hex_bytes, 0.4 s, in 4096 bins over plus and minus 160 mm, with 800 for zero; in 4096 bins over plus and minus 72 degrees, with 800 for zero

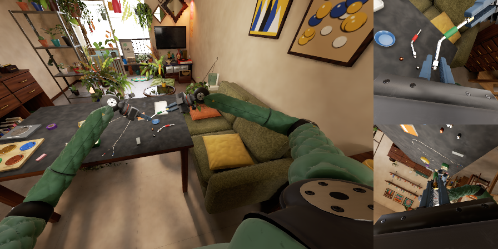R -107 390 626, -90 44 5, 25 61 -75, 12. L -226 439 600, 73 63 27, 55 -31 -78, 18. Camera 599, 0 63 78, 100 0 0

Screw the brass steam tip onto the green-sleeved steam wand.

7FF8078028027FECF8FFF800800800800800800FFF
